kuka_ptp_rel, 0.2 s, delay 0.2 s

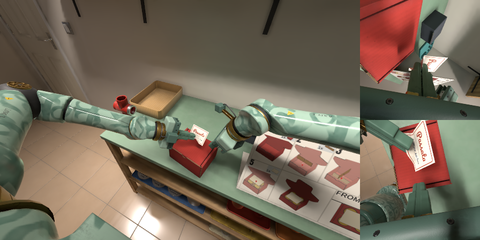R joints 99 14 -106 92 -103 56 -14, 484 63 160, 10 44 -89, 97 -23 0, 0. L joints 88 62 -116 115 -48 -7 52, 494 152 154, 54 -73 -41, 48 -13 87, 0. Torso joints 340. Base. Head 25 43. Camera 141 36 582, 67 31 -68, 43 -90 0

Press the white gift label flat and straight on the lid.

R: PTP_REL {A1 -0.68, A2 -0.45, A3 0.45, A4 -1.55, A5 0.44, A6 -0.76, A7 -1.29}
L: PTP_REL {A1 -6.82, A2 -0.32, A3 7.32, A4 -1.02, A5 -0.81, A6 2.64, A7 -2.81}
L: GRIP(0.3)
